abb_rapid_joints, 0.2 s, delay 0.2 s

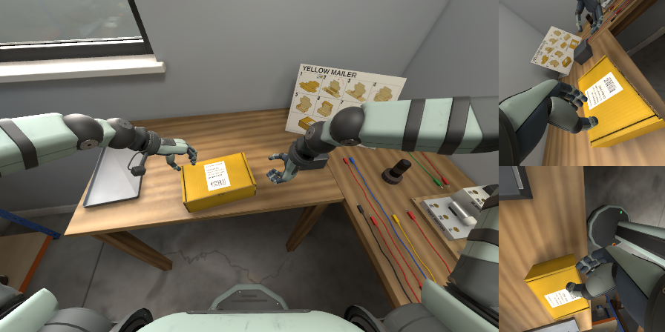R joints 135 32 46 117 33 -19 139, 485 -76 178, 59 64 -50, -51 -19 -84, 30, tips 13 18 104, 18 61 105, 4 61 105, -11 61 102. L joints 139 48 29 108 17 -25 -83, 497 198 168, 3 -6 -100, -50 86 -7, 33, tips 13 -17 105, 18 -62 106, 3 -63 106, -10 -62 103. Torso joints 748. Base. Head -1 52. Camera 129 0 625, 62 -1 -78, -1 -100 0
T_ROB_R: MoveAbsJ [134.9,32.3,46.1,116.7,32.7,-19.1,139.2], vmax, fine, tool0;
T_ROB_R: g_MoveTo 30.2;
T_ROB_R: Set_thumb [12.5,17.9,104.0];
T_ROB_R: Set_index [17.6,60.5,105.4];
T_ROB_R: Set_middle [3.8,60.9,104.9];
T_ROB_R: Set_ring [-10.9,61.4,101.9];
T_ROB_L: MoveAbsJ [139.5,48.5,29.0,108.2,17.1,-24.5,-82.6], vmax, fine, tool0;
T_ROB_L: g_MoveTo 32.8;
T_ROB_L: Set_thumb [12.6,-17.1,104.6];
T_ROB_L: Set_index [17.6,-62.3,105.5];
T_ROB_L: Set_middle [3.3,-62.8,105.8];
T_ROB_L: Set_ring [-10.5,-62.2,102.5];
Set_torso [748.3];
Set_base [0.0,0.0,0.0];
Set_head [-0.6,51.6];

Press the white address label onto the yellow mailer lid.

T_ROB_R: MoveAbsJ [134.6,32.1,46.1,116.3,32.6,-19.2,139.1], vmax, fine, tool0;
T_ROB_R: Set_thumb [12.7,18.3,104.1];
T_ROB_R: Set_index [17.5,60.1,105.0];
T_ROB_R: Set_middle [3.8,60.3,104.9];
T_ROB_R: Set_ring [-10.9,60.8,101.9];
T_ROB_L: MoveAbsJ [167.7,77.3,21.8,123.1,45.1,-11.4,-80.3], vmax, fine, tool0;
T_ROB_L: g_MoveTo 39.6;
T_ROB_L: Set_thumb [12.6,-13.8,104.6];
T_ROB_L: Set_index [17.6,-65.3,105.5];
T_ROB_L: Set_middle [3.4,-65.5,105.7];
T_ROB_L: Set_ring [-10.5,-66.5,102.5];
Set_base [-0.1,0.0,0.0];
